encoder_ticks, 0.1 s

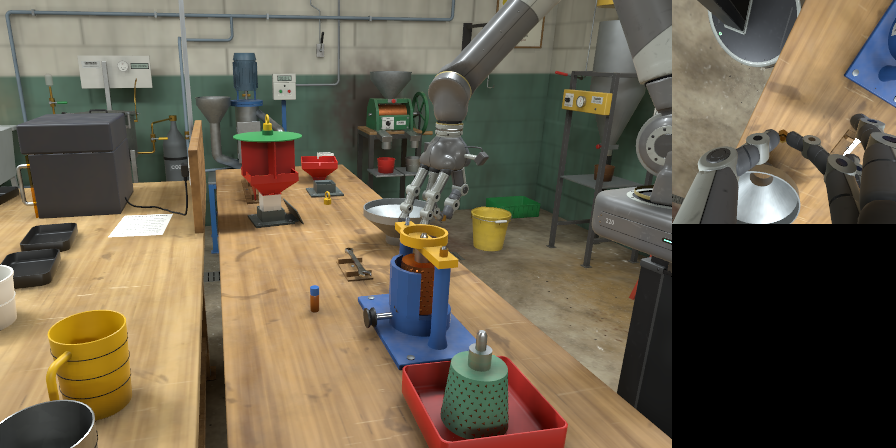R joints 76 19 25 123 -24 47 -71, 319 -354 142, 1 -1 -100, 96 28 0, 7, tips 0 -18 175, 30 95 176, 0 13 177, -30 98 175. Torso joints 813. Camera 982 648 486, -35 -89 -30, -93 37 0
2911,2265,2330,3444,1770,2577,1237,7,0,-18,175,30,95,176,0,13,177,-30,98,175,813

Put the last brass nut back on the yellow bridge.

2917,2205,2349,3417,1788,2680,1178,0,0,-8,171,30,95,176,0,-2,171,-30,98,175,813
